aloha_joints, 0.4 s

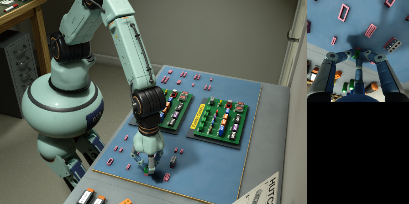R joints 35 32 100 7 42 -40, 402 -290 897, 0 0 -100, 100 0 0, 7, tips 0 -16 146, 7 7 144, -5 7 142. Torso joints 269. Base. Camera 687 -1028 1684, -28 78 -56, 94 35 1
[0.605, 0.555, 1.745, 0.124, 0.733, -0.698, 0.05, 0.000, -0.016, 0.146, 0.007, 0.007, 0.144, -0.005, 0.007, 0.142, 0.269, 0.000, 0.000, 0.000]

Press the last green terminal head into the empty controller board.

[0.607, 0.513, 1.743, 0.118, 0.776, -0.692, 0.20, 0.000, 0.016, 0.124, -0.023, -0.014, 0.114, 0.021, -0.012, 0.116, 0.269, 0.000, 0.000, 0.000]
